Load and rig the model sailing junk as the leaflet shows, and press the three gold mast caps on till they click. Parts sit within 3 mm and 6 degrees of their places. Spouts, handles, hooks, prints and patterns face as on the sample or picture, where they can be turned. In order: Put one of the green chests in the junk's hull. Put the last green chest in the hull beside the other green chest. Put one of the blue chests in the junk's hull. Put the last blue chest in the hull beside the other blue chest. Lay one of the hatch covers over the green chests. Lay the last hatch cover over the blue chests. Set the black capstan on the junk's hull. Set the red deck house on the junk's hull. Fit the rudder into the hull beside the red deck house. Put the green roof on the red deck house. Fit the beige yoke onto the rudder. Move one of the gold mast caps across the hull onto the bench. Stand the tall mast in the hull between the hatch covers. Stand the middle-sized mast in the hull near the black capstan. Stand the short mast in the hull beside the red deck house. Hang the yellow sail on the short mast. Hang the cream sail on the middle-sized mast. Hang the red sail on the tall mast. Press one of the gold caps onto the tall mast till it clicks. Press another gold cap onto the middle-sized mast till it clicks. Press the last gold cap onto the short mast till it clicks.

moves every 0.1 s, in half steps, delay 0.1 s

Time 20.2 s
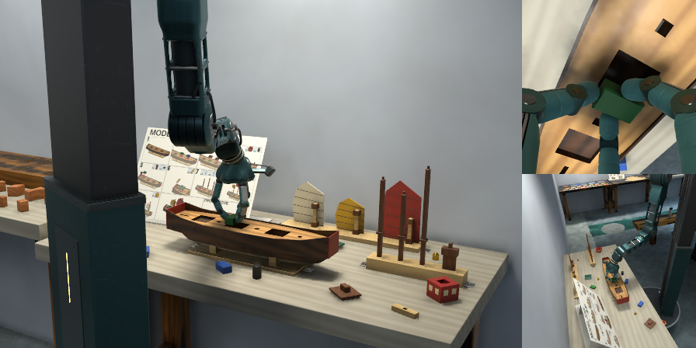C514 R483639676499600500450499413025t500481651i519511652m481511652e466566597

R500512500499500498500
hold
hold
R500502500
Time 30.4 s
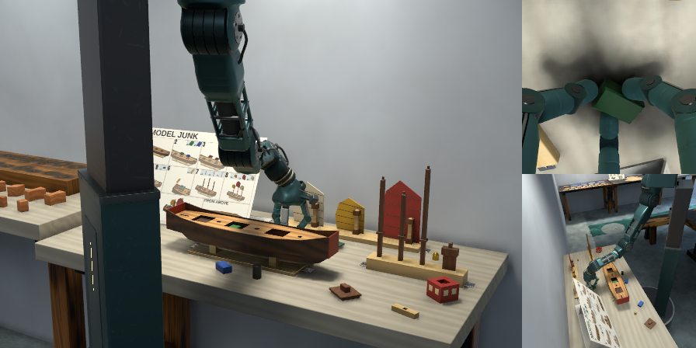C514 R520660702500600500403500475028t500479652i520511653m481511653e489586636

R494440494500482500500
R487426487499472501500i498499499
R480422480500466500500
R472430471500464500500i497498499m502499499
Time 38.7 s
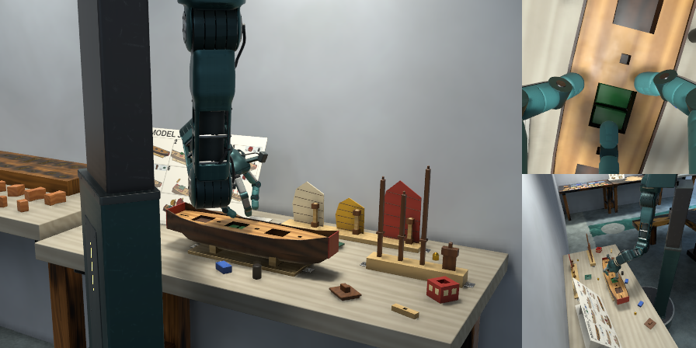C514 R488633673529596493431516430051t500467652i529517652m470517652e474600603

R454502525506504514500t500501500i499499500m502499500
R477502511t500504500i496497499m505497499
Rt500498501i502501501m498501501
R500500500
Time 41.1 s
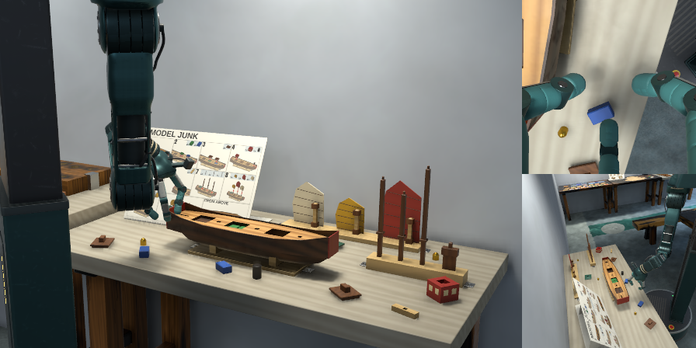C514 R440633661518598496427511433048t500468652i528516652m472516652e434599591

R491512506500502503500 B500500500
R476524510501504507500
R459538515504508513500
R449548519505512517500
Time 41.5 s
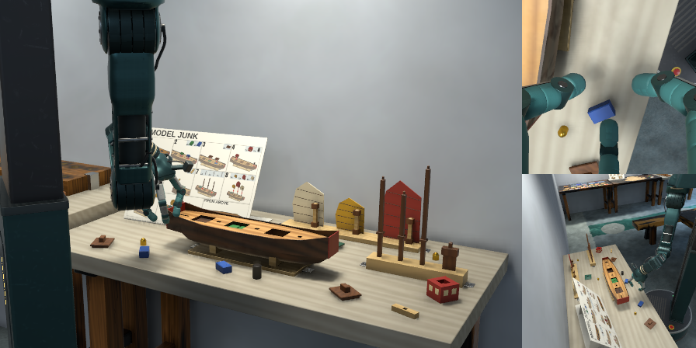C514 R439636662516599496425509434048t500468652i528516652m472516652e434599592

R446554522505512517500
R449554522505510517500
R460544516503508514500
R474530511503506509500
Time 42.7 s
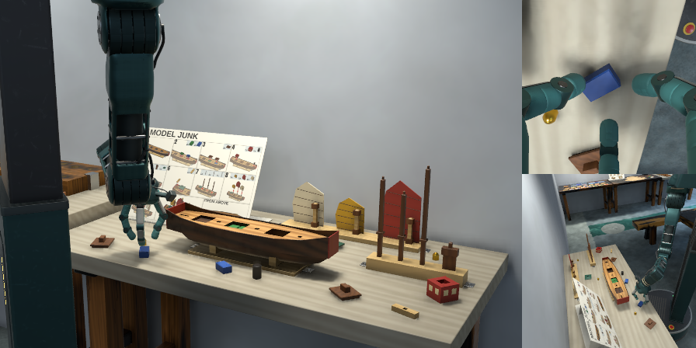C514 R424652668500600500419500442048t500468652i528516652m472516652e431597596

R500540503500496500500
R500534500
R500524500501498501500
R500512500
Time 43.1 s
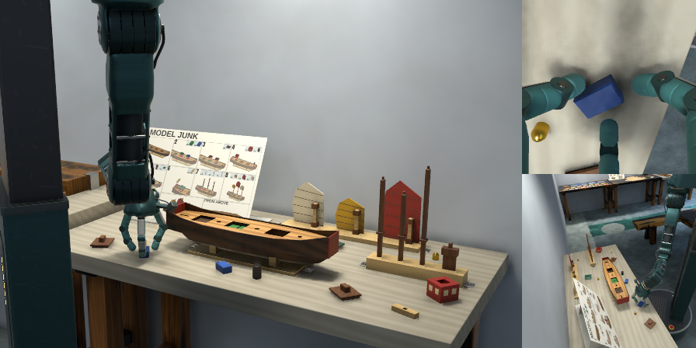C514 R424660669500600499420499440048t500468652i528516652m472516652e431597596

hold
hold
Rt500503500i498499500m502499500
Rt500508500i493496500m507496500
Rt500503500i498499500m502499500
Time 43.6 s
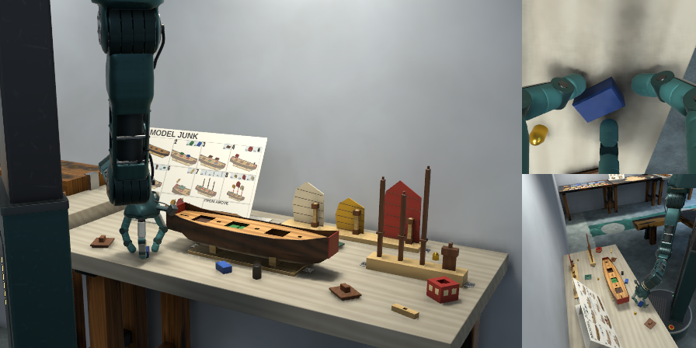C514 R424661669499600500421499439046t500469652i527515652m473516652e432597596

Rt500504498i494497498m506497498
Rt500502500i499499500m501499500
Rt500504501i497498501m503498501
Rt500503501i498499501m502499501
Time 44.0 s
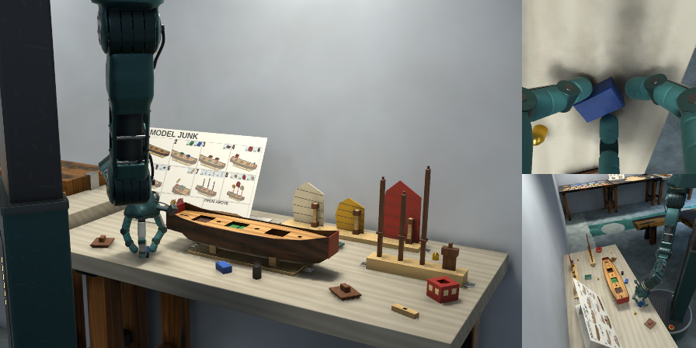C514 R424661669499600500421499439035t500475652i522513652m477513652e432597596

Rt500504500i496498500m504498500
Rt500503499i497498499m503498499
Rt500505498i494497498m506497498
hold
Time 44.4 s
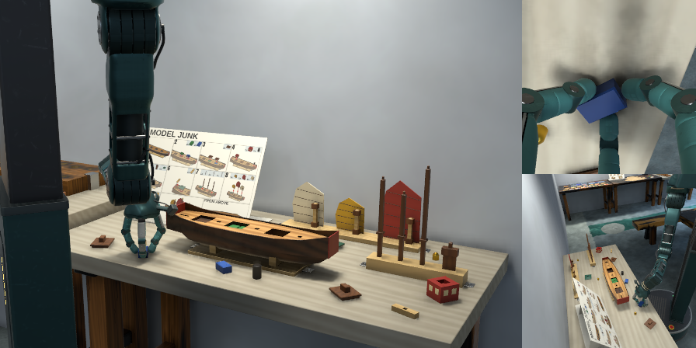C514 R424661669499600500421499439028t500478652i519511652m480512652e432597596

hold
R501482499500502500500t500504499m505497498
R504458499500506500500i499499499m504498498
R516432499500510500500t500503499
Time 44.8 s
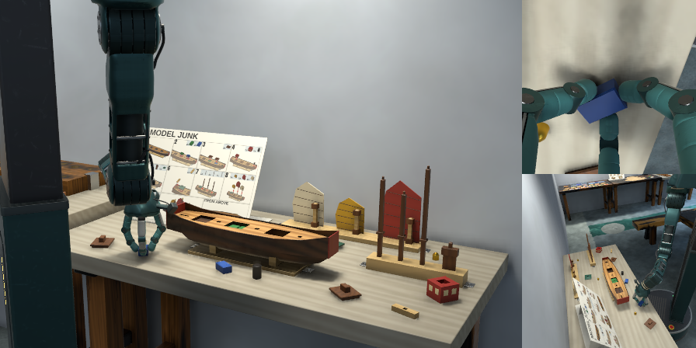C514 R424658669499600500420499440026t500479652i516510651m480511652e432597596

R531418498499514499500i499500500
R554418492499518499500
R575428488500520500500
R594446487500522500500t500504499i498499499
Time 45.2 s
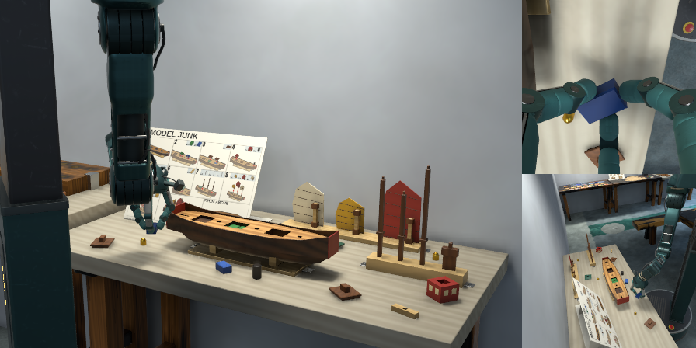C514 R432642667500600500414500449026t500479652i517510651m480511652e433597596

R602464487499522499500i497498498m505497498
R606478486499524499500
R608486485499524499500t500503499i499499500m504497499
R609492486500524500500m503498499
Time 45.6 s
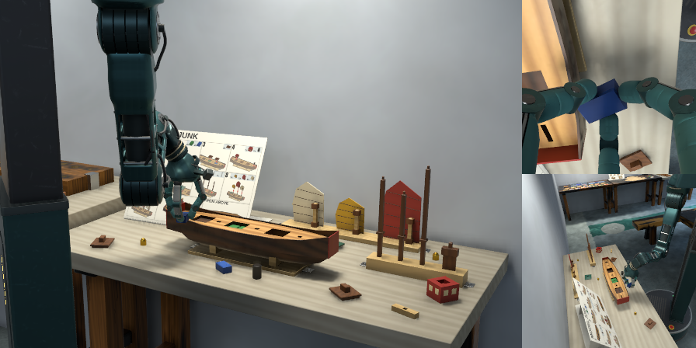C514 R453635665499600500407499464025t500479653i516509651m480511652e439598596

R609494486500524500500
R609496486500524497500
R609496486500522497500
R609498486499520499500
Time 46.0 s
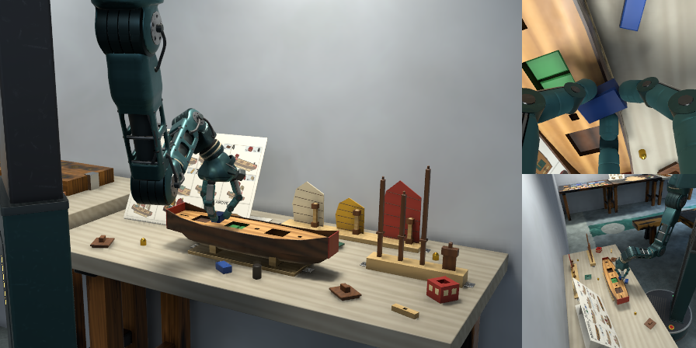C514 R476634662499600500402499481026t500479653i517510652m480511652e445597597

R608498485500520500500
R603502486501520499500
R596506487500516497500
R571510490500510497500t500502499i499500499m503498499
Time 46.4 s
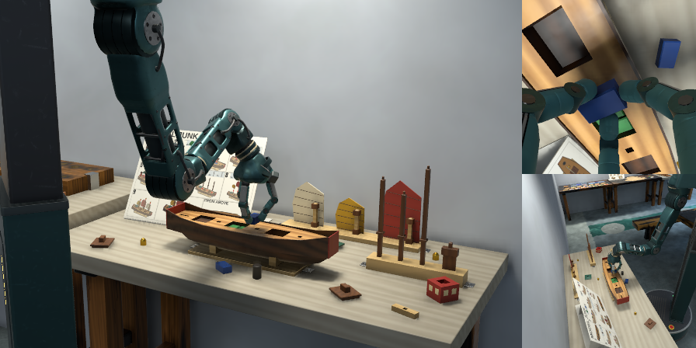C514 R498634659499600500400499495026t500479653i517510652m480511652e453595600

R547512494
R521510496
Rt500503499m503497499
Rm503497499
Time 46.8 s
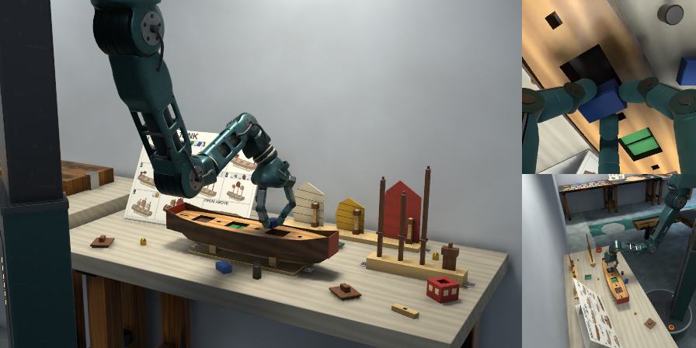C514 R507636657500600500400500498026t500478652i517510651m480511652e458594601

Rm503497499
R500502500
R501508499503500500500
R504516499506498500500
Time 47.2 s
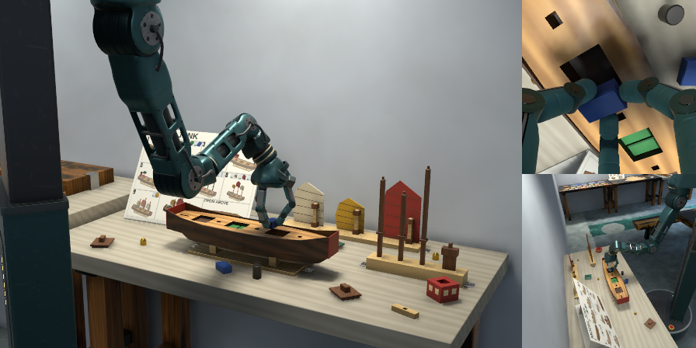C514 R507636657500600500400500497026t500479652i517510651m480511652e458594601

R503518497
R501516499501500499500
R500512500
R500512500
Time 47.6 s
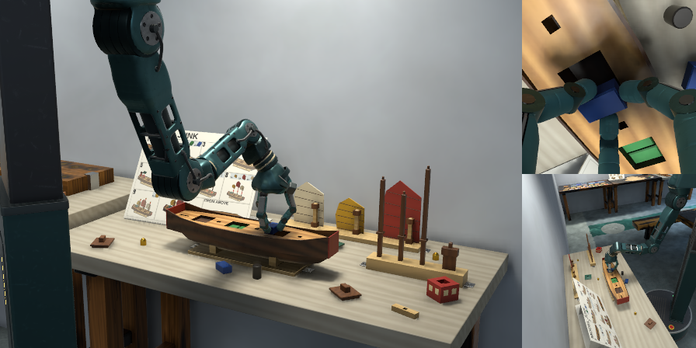C514 R507640657500600503400501497026t500479652i517510651m480511652e457595599

R500508500
hold
hold
Rt500502499m502498499
Rt500500499i499500500m501500500
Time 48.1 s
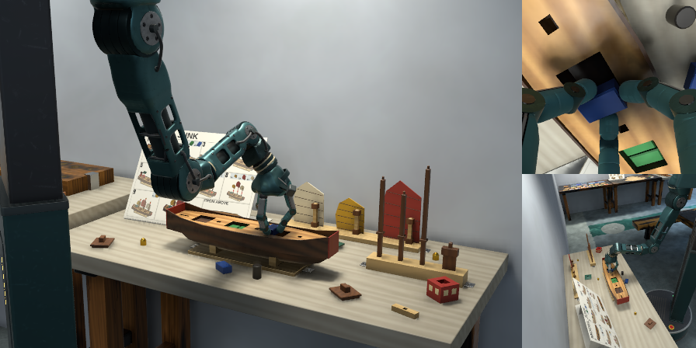C514 R507641657501600503400501497026t500478652i517510651m480511652e457595599

Rt500499500i501501500m499501500
Rt500498500i502501500m498501500
Rt500498500i503502500m497502500
Rt500497500i503502500m497502500
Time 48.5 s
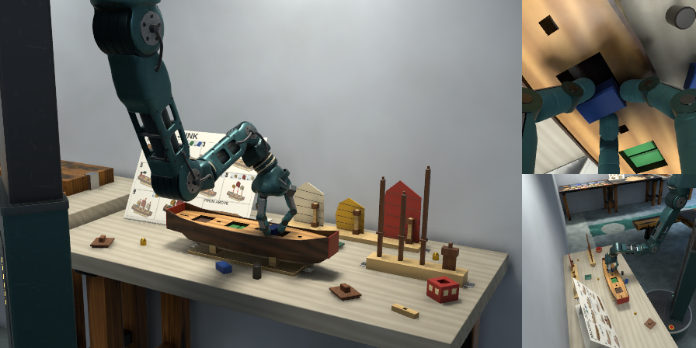C514 R507641657501600503400501497029t500476653i518510651m480512652e457595599

Rt500497500i504502500m496503500
Rm496503501
Ri503502501m496502501
Rm497502501
hold
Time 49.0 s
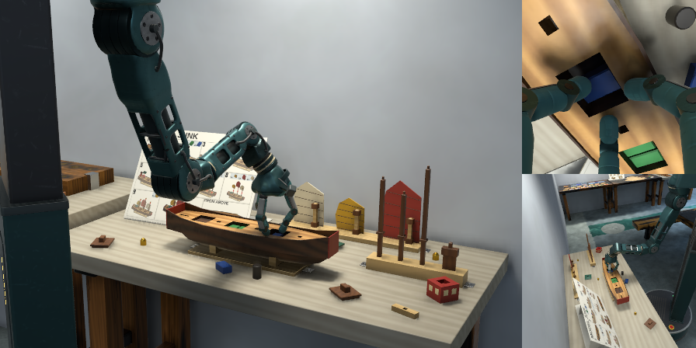C514 R507641657501600503400501497036t500473652i521512651m476514652e457595599

hold
R504494499500506497500t500494500i509505501m492505501
R508488500501514496500t500488500i516509501m486508500
R516486502502524493500t500484500i518511501m484509500
R520488500502532490500t500482500i516509501m486508500
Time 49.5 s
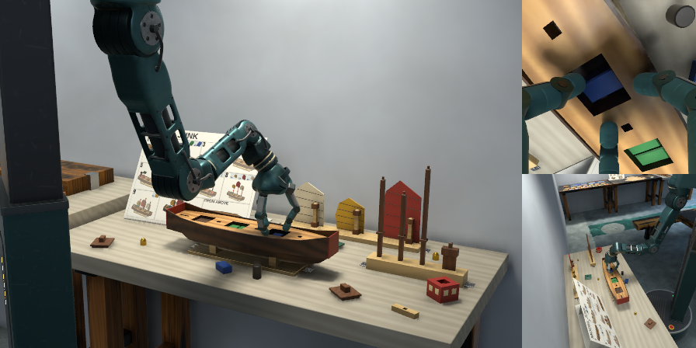C514 R509640657503600503400503504057t500465653i532518652m466519653e457595599

R521492499502536487500t500485500i512507500m490506500
R521492499502538487500t500490500
R521492499502538487500
R520492497504536487500
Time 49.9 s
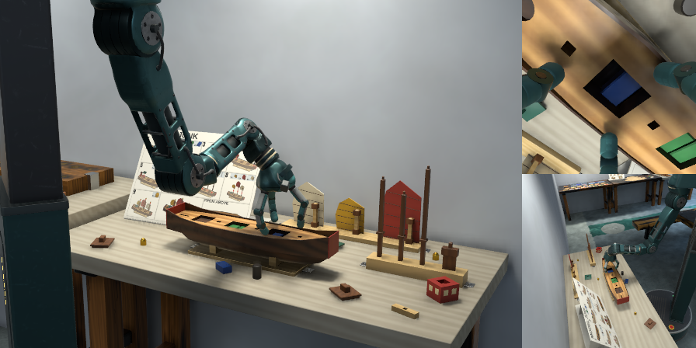C514 R513638657512599503405511530088t500448653i545526652m455526653e458593603

R518494499504536487500
R518494499506538489500
R520494500507538487500
R521494499507536487500
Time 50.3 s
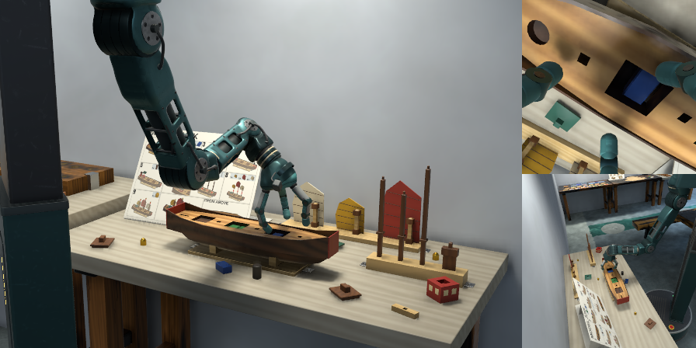C514 R518636657521598502418517554090t500447653i546527652m454526653e460591607

R521494499507536487500
R521492499510536487500
R523494497510534487500
R523496497510532487500
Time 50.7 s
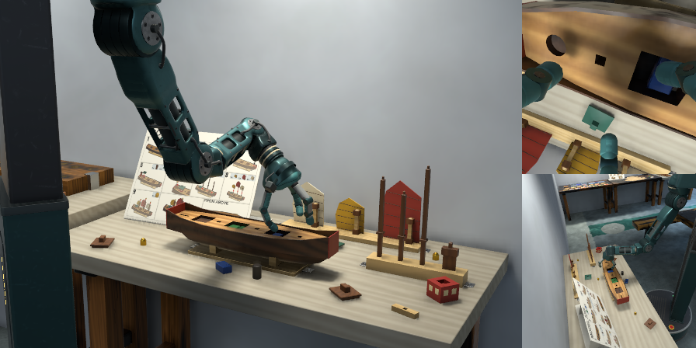C514 R522635656531595501437520575090t500447653i546527652m454526653e462588610

R521498499507526490500
R517502500507518493500
R510512499504510496500
R503522500
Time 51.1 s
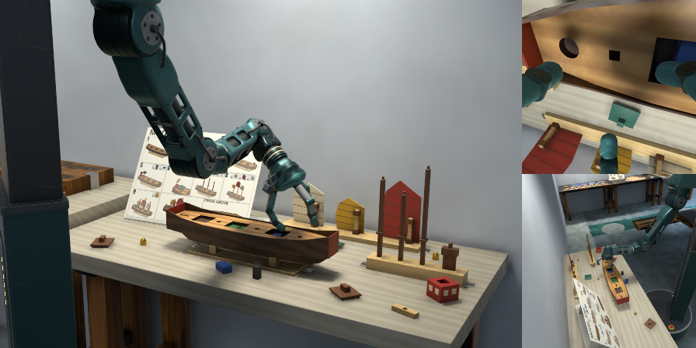C514 R527635656537593501451519585090t500447653i546527652m454526653e464586613

R500526500
R499526501
R500522500
R499516501
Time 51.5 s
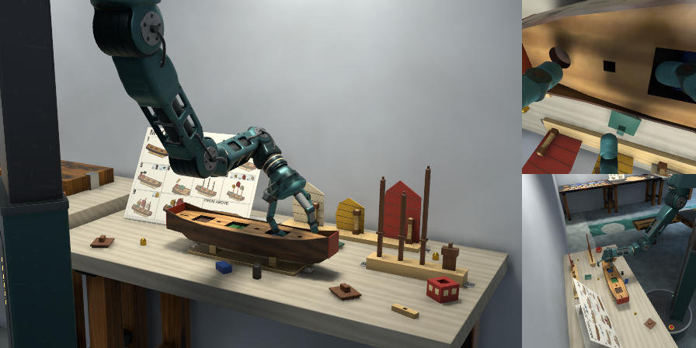C514 R527640656538593501452519586090t500447653i546527652m454526653e464586613

R494508503
R489502506
R487500507
R487500507
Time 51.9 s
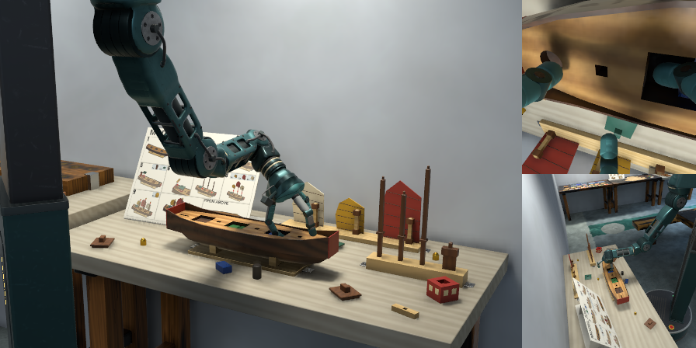C514 R525641657538593501452519586088t500447653i544525652m454526653e464586613

R493498504
R499494501i506503501
R501484499i507504501
R501472499i506504500
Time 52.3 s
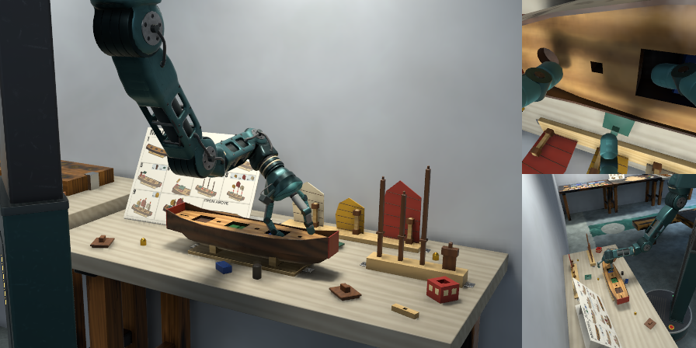C514 R525640657538593501452519586088t500447653i544526653m454526653e464586614

R501466499i502501500
R500468500i499499500
R500482500i498499500
hold
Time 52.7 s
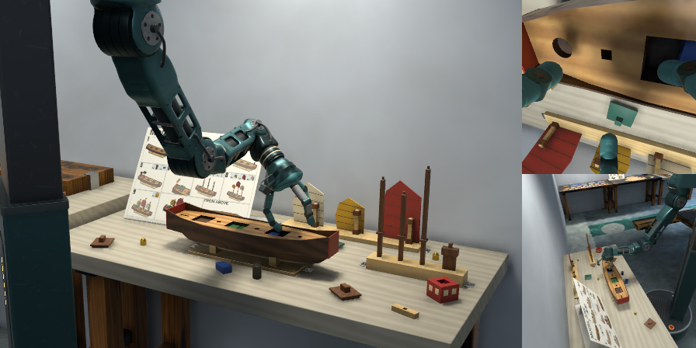C514 R525634657538593501452519586091t500447653i548527653m454526653e464586613

hold
R486498491497494503500t500503500i498499500m502499500
R471498481496488507500t500508500i493496500m507496500
R454500472491480511500t500512500i490494500m510494500
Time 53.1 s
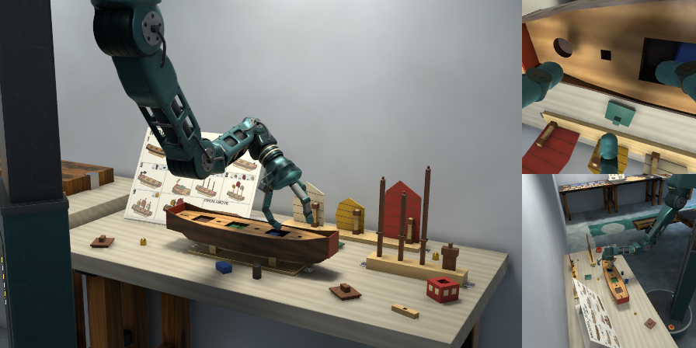C514 R523634656536593501449519584088t500448653i546527653m455526653e463587613

R444498468491474514500t500512500i490494500m510494500
R440500467490470515500t500512500i489494500m510494500
R442500467490468515500t500504500m506496500
R445502470491468517500t500504499i494497499m506497499
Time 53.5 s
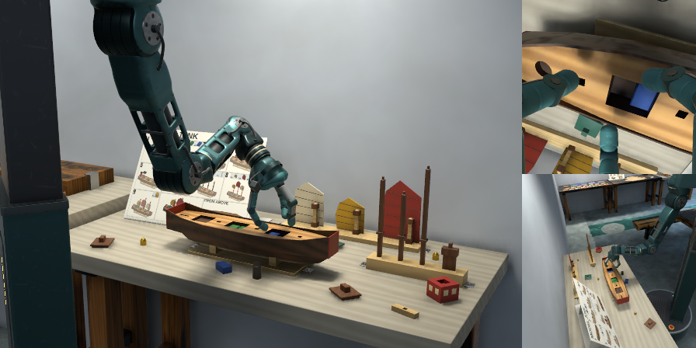C514 R511634650527596501433518572060t500463653i534520653m467519653e457593604

R445502470491468517500t500503500i498499500m502499500
R445504470493468515500t500501500i498499500m501499500
R447506468494468517500t500504499i494497498m505497499
R445510470497468517500t500502500i498499500m502499500
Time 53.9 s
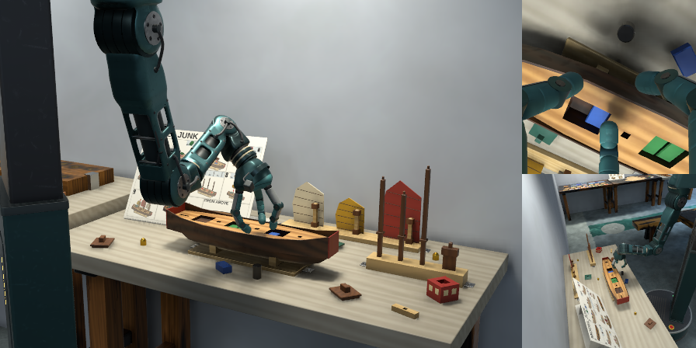C514 R499634643516599500416513553053t500466652i530517653m470517652e451597595

R445514470497468517500t500503499i497498499m503498499
R444522468496468515500t500504499i496498499m504498499
R448528470497470514500t500500501i501500500m500500501
R462532478500478511500t500499501m499501501
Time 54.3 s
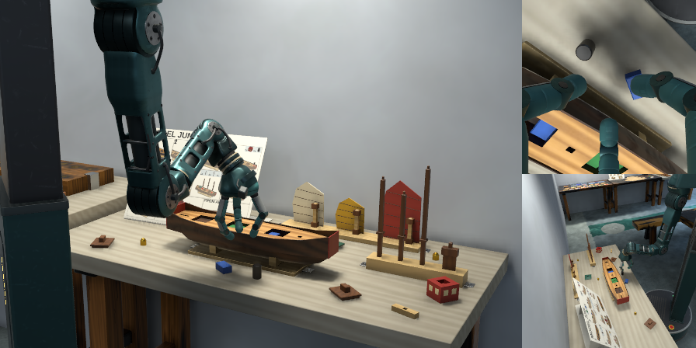C514 R487638637504600500405504532043t500470651i526515651m474515651e446600585

R480532488500488508500
R493520496
hold
hold
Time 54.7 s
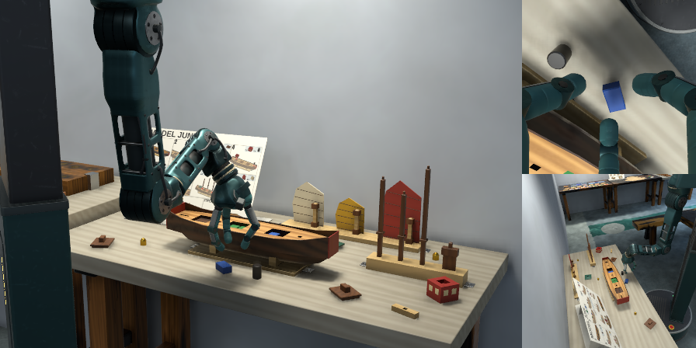C514 R483643634499600500403499524048t500468652i528516652m472516652e444601579

R500500500
R499502501
R494506511500494500500
R490510521501488499500
